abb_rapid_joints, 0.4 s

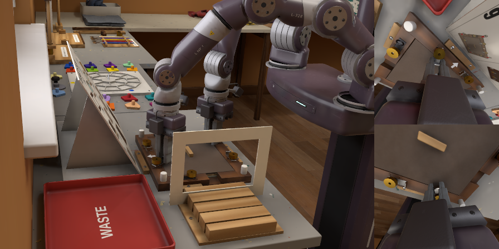R joints -28 24 38 100 0 19 -5, 361 -32 41, -1 0 -100, 54 -84 0, 15. L joints -16 48 22 68 0 42 49, 524 55 41, -2 0 -100, 54 -84 -1, 15. Torso joints 678. Base. Camera 804 1054 549, -30 -88 -37, -95 29 6
T_ROB_R: MoveAbsJ [-27.7,23.8,37.9,99.8,0.0,18.7,-5.3], vmax, fine, tool0;
T_ROB_R: g_MoveTo 14.7;
T_ROB_L: MoveAbsJ [-16.0,48.5,22.4,67.7,0.1,42.3,48.9], vmax, fine, tool0;
T_ROB_L: g_MoveTo 14.7;
Set_torso [678.0];
Set_base [0.0,0.0,0.0];

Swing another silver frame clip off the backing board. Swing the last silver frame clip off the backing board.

T_ROB_R: MoveAbsJ [-29.2,23.3,38.4,100.5,0.3,17.7,-21.8], vmax, fine, tool0;
T_ROB_R: g_MoveTo 0.2;
T_ROB_L: MoveAbsJ [-16.6,49.8,21.6,66.0,0.2,43.1,67.1], vmax, fine, tool0;
T_ROB_L: g_MoveTo 0.1;
Set_base [-0.1,0.0,0.0];
